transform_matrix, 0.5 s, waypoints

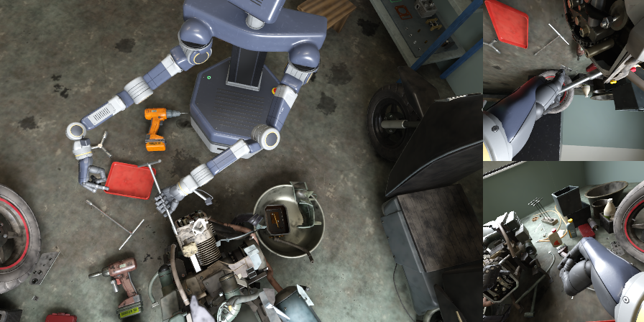R 644 -444 423, 24 78 -58, 95 -32 -3, 0, tips 21 44 80, 17 48 124, 6 43 75, -10 40 67, -22 39 60. L 719 -232 437, 85 -51 11, 15 45 88, 0, tips 54 -100 78, 23 -47 56, 5 -45 53, -12 -42 47, -29 -42 44. Base. Camera 930 -4 1641, -38 4 -92, -16 98 11
right matrix: 0.202 0.949 0.244 0.644 0.541 -0.316 0.780 -0.444 0.817 -0.025 -0.576 0.423; gripper: 0.000; thumb: 0.021 0.044 0.080; index: 0.017 0.048 0.124; middle: 0.006 0.043 0.075; ring: -0.010 0.040 0.067; little: -0.022 0.039 0.060
left matrix: 0.498 0.151 0.854 0.719 0.734 0.451 -0.508 -0.232 -0.462 0.880 0.113 0.437; gripper: 0.000; thumb: 0.054 -0.100 0.078; index: 0.023 -0.047 0.056; middle: 0.005 -0.045 0.053; ring: -0.012 -0.042 0.047; little: -0.029 -0.042 0.044
base: 0.000 0.000 0.000

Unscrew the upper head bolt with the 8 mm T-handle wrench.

right matrix: 0.202 0.948 0.244 0.644 0.540 -0.316 0.780 -0.444 0.817 -0.025 -0.576 0.423; index: 0.017 0.048 0.125; middle: 0.006 0.044 0.075
left matrix: 0.540 0.052 0.840 0.713 0.768 0.376 -0.518 -0.237 -0.343 0.925 0.163 0.426; index: 0.023 -0.049 0.055; middle: 0.005 -0.048 0.052; ring: -0.013 -0.045 0.046; little: -0.030 -0.044 0.043
